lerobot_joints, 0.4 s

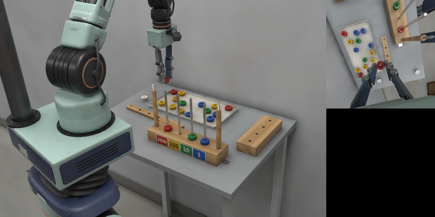R joints -17 33 10 104 -7 42 110, 475 203 178, 0 1 -100, -98 -17 0, 29. Torso joints 414. Base. Camera -379 -819 781, 55 68 -49, 75 -66 -7
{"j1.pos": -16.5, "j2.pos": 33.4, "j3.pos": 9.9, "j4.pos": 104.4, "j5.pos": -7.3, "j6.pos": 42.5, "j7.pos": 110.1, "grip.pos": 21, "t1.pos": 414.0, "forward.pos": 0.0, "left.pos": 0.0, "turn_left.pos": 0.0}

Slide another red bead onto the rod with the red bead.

{"j1.pos": -9.5, "j2.pos": 18.9, "j3.pos": 11.7, "j4.pos": 117.1, "j5.pos": -5.3, "j6.pos": 44.6, "j7.pos": 104.4, "grip.pos": 16, "t1.pos": 414.2, "forward.pos": -0.1, "left.pos": -0.2, "turn_left.pos": 0.0}
